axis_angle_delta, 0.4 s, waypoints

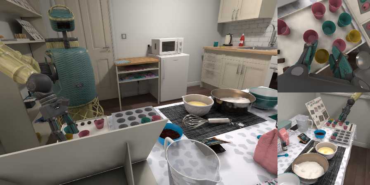R 785 -200 56, 37 19 -91, 45 -89 0, 46. Base. Camera 1374 -229 424, -77 53 -37, 58 81 -5

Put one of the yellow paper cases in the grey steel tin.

position: 0.6 1.7 3.3; gripper: 4.4
